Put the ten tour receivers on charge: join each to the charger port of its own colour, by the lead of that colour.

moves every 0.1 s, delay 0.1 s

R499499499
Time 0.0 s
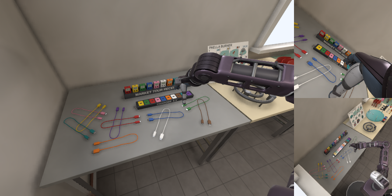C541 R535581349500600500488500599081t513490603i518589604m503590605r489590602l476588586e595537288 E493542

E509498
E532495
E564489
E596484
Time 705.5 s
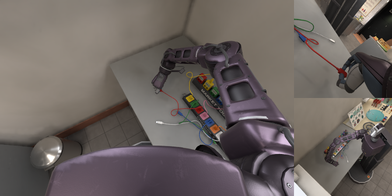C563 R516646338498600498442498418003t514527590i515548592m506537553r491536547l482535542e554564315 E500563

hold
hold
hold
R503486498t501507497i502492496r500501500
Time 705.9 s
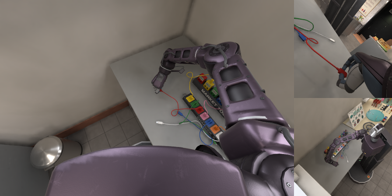C563 R516647338499600498442497418003t514527590i515548592m506537553r491536547l482535542e554564314 E500563

R506472497500501500500
R511459496500506501500
R514453495501513501500
R517451498502522502500i500492495
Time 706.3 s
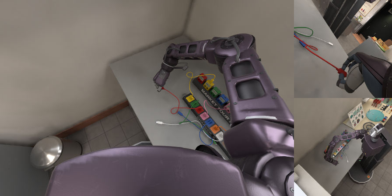C563 R519637337498600498440497420003t514527590i517548592m506537553r491536547l482535542e561557313 E500563

R520453501502529503500e552471476
R524458505503533503500
R527463509503534503500
R529470512504535503500
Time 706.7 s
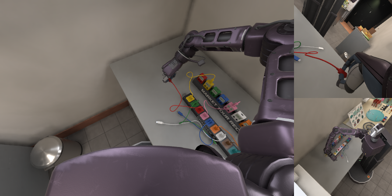C563 R527619338495600503416498446004t514526590i515548592m506537553r491536547l482535542e580543305 E500563

R530476514504535502500e536491468
R530479515504535501500e533496467
R531481516504535501500e528497469
R532483516505535500500e525498469
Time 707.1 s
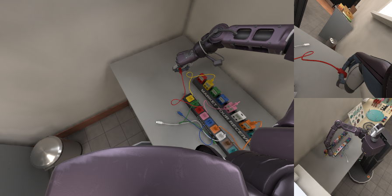C563 R539609344496599511400497492004t515526590i515548592m506537553r491536547l482535542e594539292 E500563

R533485516505535499500e521499472
R535490515505535499500e517502476
R538495515504535499500e515504477
R541502514504535498500e513509480
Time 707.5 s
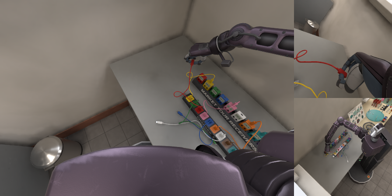C563 R552603351503598518408496539004t515526590i515548592m506537553r491536547l482535542e603538282 E500563

R539507513504533498500e511514483
R525510509503524498500e509526488
R516508505501514498500
R510506503501508498500
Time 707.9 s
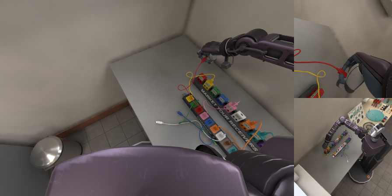C563 R567605356513597519432494573004t515526590i515548592m506537553r491536547l482535542e607544275 E500563

R509504502501507499500
R510505501501507499500e500563486
R511505501501508498500e496564487
R515507501501510498500e493558487
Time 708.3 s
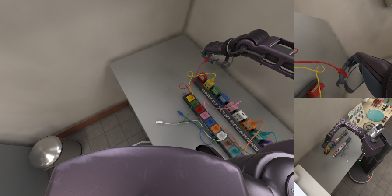C563 R570605357516597519438495579004t515526590i515548592m506537553r491536547l482535542e607558272 E500563

R520512499501511499500e492552488
R520511499501510500500e493537489
R521519502501506500500
R523531504501504499500
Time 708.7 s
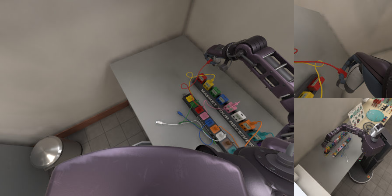C563 R577610357519597518447495585004t515526590i515548592m506537553r491536547l482535542e605573269 E500563

R519541504
R511544501
R505536499500500500500
R501524499
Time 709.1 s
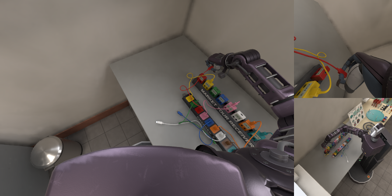C563 R584625359520596517450495587004t515526590i515548592m506537553r491536547l482535542e603579267 E500563

R500511500
R499504500
hold
hold
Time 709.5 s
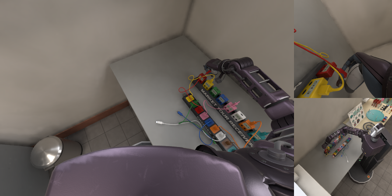C563 R585631359520596517450495587004t515526590i515548592m506537553r491536547l482535542e602581267 E500563

hold
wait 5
R498504500
R497507500t500506497i501494496
R497508500i501494497
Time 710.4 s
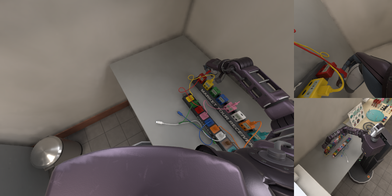C563 R585632359520596517450495587004t515526590i515548592m506537553r491536547l482535542e602581268 E500563

R499506500t501506498i501495498
R500506500
R501506500m500500501r500500501l500500501
R499506499t501505498r500499501
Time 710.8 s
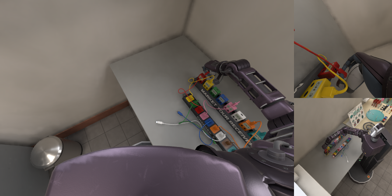C563 R585635359520596517450495587003t514527590i515548592m506537553r491536547l482535542e601583268 E500563

R497506498
R496505498i501495498m500500501r500499501
R496505498l501499501
R496504498
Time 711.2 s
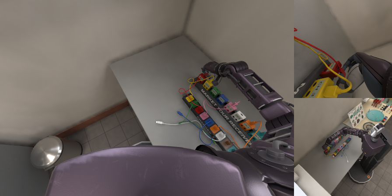C563 R584637359520596517450495587003t515527590i515548592m505537554r492535548l482535543e600584268 E500563

Rm500500501
R497502498
R497502498r500500501
R496502498
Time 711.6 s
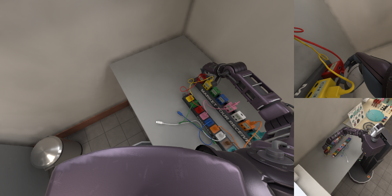C563 R584638359520596517450494587003t515527590i516548592m505537555r492535549l482534544e600584268 E500563

R496502498
hold
hold
hold
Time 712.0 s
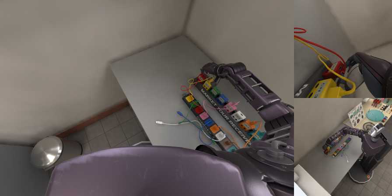C563 R583638358520596518451494587003t514527590i515548592m505537555r492535549l482534544e600585267 E500563

hold
R501493501498500502500t501507498i501493497
R505483503496500506500t502509496i502491495m500500499r500500499
R500475500491500516500t502510496i502490494r500501498l500501499
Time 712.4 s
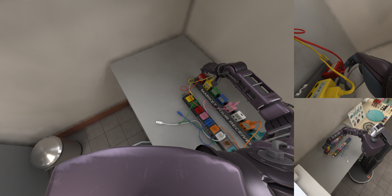C563 R584637359518597516451495587003t514527590i515548593m505537555r492535549l482534544e600584268 E500563

R491475495486500526500t501509497i501491495m500500498
R480484489483500531500
R474496486484499530500t501510496
R478508489489500521500i502490494r500500499
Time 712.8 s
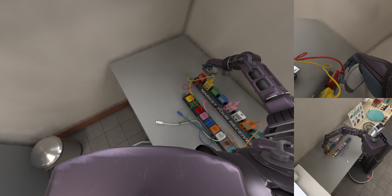C563 R578629356484599497453495588003t514527591i515548593m506537553r492536548l482535543e600581271 E500563

R488516494494500510500
R498513499l500500499
R503507501501500498500
R506500503504500492500
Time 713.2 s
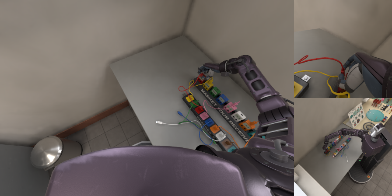C563 R574634354471595490453495588003t514527591i515548593m506537553r492536547l482535543e597585273 E500563

R507498503507500487500
R507496503509500484500
R507497503510500483500
R506498503510500484500
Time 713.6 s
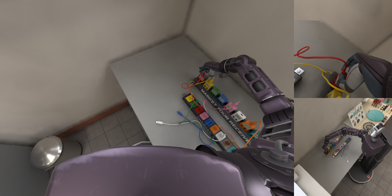C563 R578633355488599499452495588003t514527591i515548593m506537553r492536547l482535542e599583271 E500563

R503499502508500487500
R501500501505500492500
R500499500
R498498499
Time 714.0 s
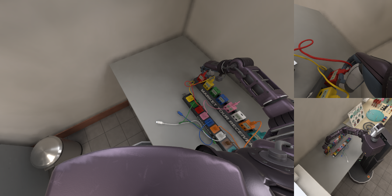C563 R580633357503600508451495587003t515527591i515548592m505537553r492536547l482535542e601582269 E500563

R497496498
R497493498499500502500
R498491499498500503500
R498492500
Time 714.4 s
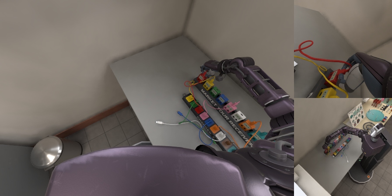C563 R579631356502600507452495587003t515527591i515548592m505537553r492536547l482535542e602581268 E500563

hold
hold
hold
hold
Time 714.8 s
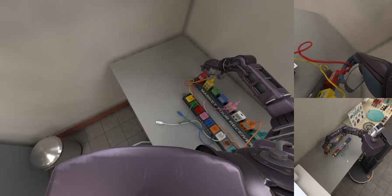C563 R579630356501600506452495587003t515527591i515548592m505537553r492536547l482535542e602581269 E500563

hold
R503495501499500502500t501513494i502488493l500500501
R506491503498500503500t502519489i504483488r500500501
R506492503t503521487i504481485
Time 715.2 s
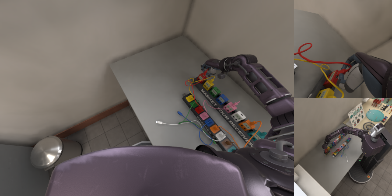C563 R580629356499600505452495587003t514527591i517548593m505537553r492536547l482535543e602580269 E500563

R502496502500500501500i503480485
Rr500500499
Rl500500499
hold
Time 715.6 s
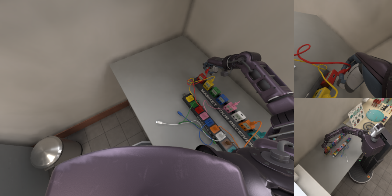C563 R581628357497600505452494587003t514527591i515548593m505537553r492536547l481535543e602580270 E500563

hold
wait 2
R498504498499500501500
R497508497498500502500
R497509497
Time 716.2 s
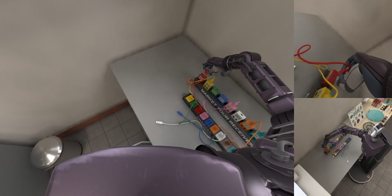C563 R581629357497600504452495587003t514527591i515548593m505537553r492536547l481535542e601580270 E500563

R498506498
R499504499
R499503500
R499503500
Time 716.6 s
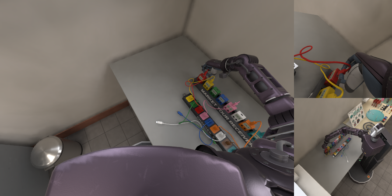C563 R580631356496600503452495587003t514527591i515548593m505537553r492536547l481535542e601581270 E500563

hold
R499501500500498500500
R500501501500497500500
R499501501500499500500
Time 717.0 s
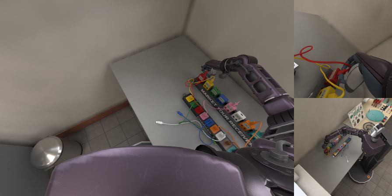C563 R580632357495600503451495587003t514527591i515548593m505537553r492536547l481535542e600582271 E500563

R498501500500502500500
R497501498500504500500
R497501497500504500500
R499501497500501500500
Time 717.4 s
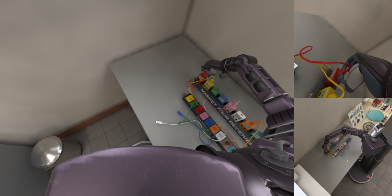C563 R580632357495600503452495588003t514527591i515548593m505537553r492536547l481535542e600582271 E500563

R500501498500498500500
R501501499500496499500
R500501500500496499500
R499502500500499500500
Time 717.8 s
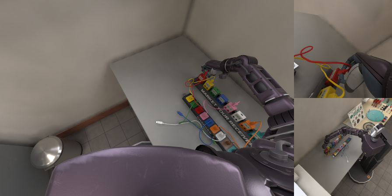C563 R580632356495600504451495587003t514527591i515548593m505537553r492536547l481535542e601582270 E500563

R499503500499502500500
hold
R498504499
hold
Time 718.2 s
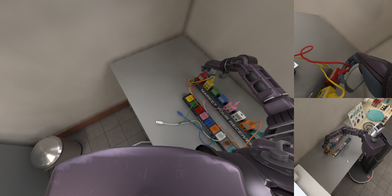C563 R581632357496600503452495587003t514527591i515548593m505537553r492536547l481535542e600582271 E500563

R499505499
hold
hold
hold
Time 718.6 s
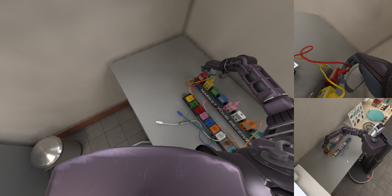C563 R581632357496600503452495587003t514527591i515548593m505537553r492536547l481535542e600582271 E500563

hold
R498503499t503524484i505477482
Rt504527481i506475478
R498503498t504527480i506475477
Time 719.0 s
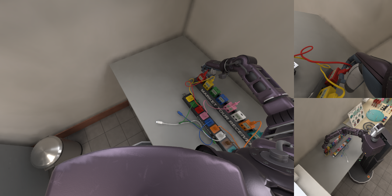C563 R580632357496600503452495587003t514527591i515548593m505537553r492536547l481535542e600582271 E500563

R498503498t505527480i506474477
hold
R498504499
R499505500500502500500
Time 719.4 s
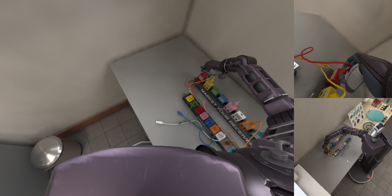C563 R580632356496600503452495587002t512529590i516549593m505537553r492536547l481535542e601582270 E500563

R499506500500503500500
R499507499500501500500
R498508498499498500500
R499509499499496500500
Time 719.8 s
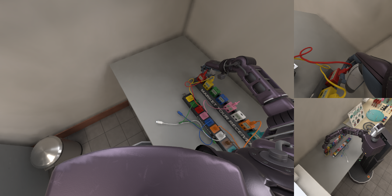C563 R580633357495600504454494588002t512529590i516549593m505537553r492536547l481535542e601582270 E500563

R499508500499496500500
R499506500
R498505499500502499500
R499505499500504499500
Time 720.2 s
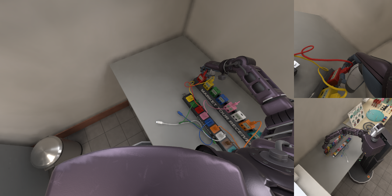C563 R580634356495600503450495586002t512529590i516550593m505537553r492536547l481535542e600583271 E500563

R501504500500504500500
R501504500499501500500
R500504499500499500500
R499504499500498500500
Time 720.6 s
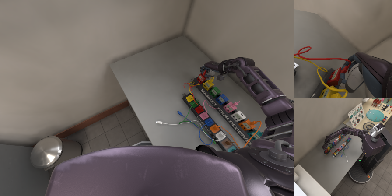C563 R580634357496600503453495588002t512529590i516550593m505537553r492536547l481535542e600583271 E500563

hold
hold
hold
hold
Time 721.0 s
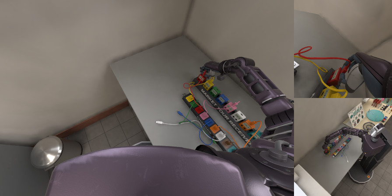C563 R580634357495600504452495587002t512529590i516550593m505537553r492536547l481535542e600583271 E500563

R500503499
R500502499
hold
R499502499
hold
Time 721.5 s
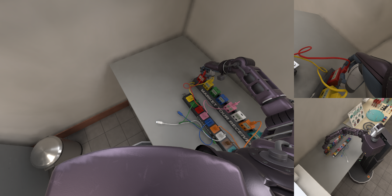C563 R580634356495600503452495587001t512529590i516550593m505537553r492536547l481535542e600583270 E500563

hold
Ri506473476
R499501499t505520487i505478483m500500502r500500501l501500501
Rt503507496i501492493m500500505r500499503l501499503
Rt502497500i499503498r500498507l501498506
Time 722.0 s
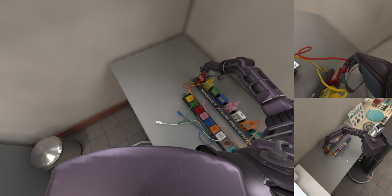C563 R580634356495600503452495587002t512529590i515550593m505537555r492535548l482535543e600583270 E500563

R500501499t503496500i500505498m500500505r500499505l500499504
Rt502495501i499505499m500501503
Rm500500502r500500502l500500501
Ri500501501m500499503l500500501
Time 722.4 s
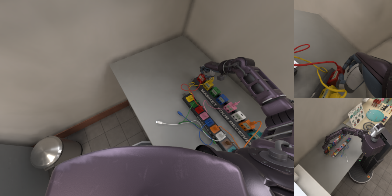C563 R580635356495600503452495587008t515525590i515554591m505538560r492534553l482533548e600583270 E500563

Ri500499501l500500501
Rr500500502l500500501
Rl501500502
hold
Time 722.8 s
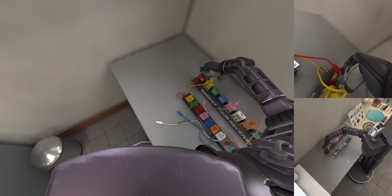C563 R580635356496600503452495587009t515524591i515554592m505536562r492534555l482533549e600583270 E500563

R499499499
hold
Rt500501500
hold
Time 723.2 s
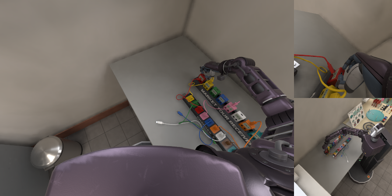C563 R580634356496600503452495587009t515524591i515554592m505536562r492534556l483533550e600583270 E500563

R499499500
R499497500
R499495499
R500492499
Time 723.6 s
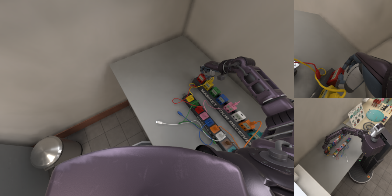C563 R580634356495600503452495587008t515524591i515554592m505536562r492534556l483533550e600582270 E500563

R500490499499500501500
R499487499499500502500
R499486499499500502500
R500489499
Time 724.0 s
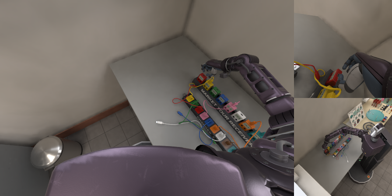C563 R580630356494600502452495587008t515525591i515554592m505536562r492534556l483533550e601581270 E500563

hold
hold
hold
R492487498t499496500i499504500
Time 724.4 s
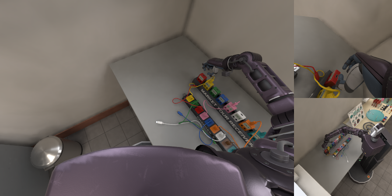C563 R580628356493600502452495588008t515525591i515554592m505536562r492534556l483533550e602580270 E500563

R484475495
R471473486501499499500
R461480478502497497500e507498487
R457491473503495496500e495524485
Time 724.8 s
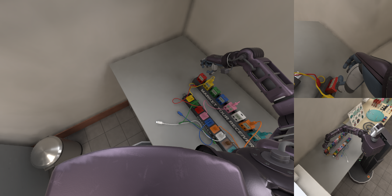C563 R573620352494600503451495587013t514521590i514558592m505536562r492534556l483533550e604577268 E500563

R461498474503494495500e481545485
R462504474504494494500e473551485
R460505472505493492500e472546485
R457507469506492491500e474539485
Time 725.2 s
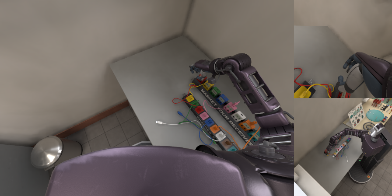C563 R557619342502600508444494582014t514521591i514558592m505536562r492534556l483533550e598590263 E500563

R457512467506491491500e477532483
R463521468506491492500e481525477
R474533470506492493500e484522468
R486543474505493495500e484520462
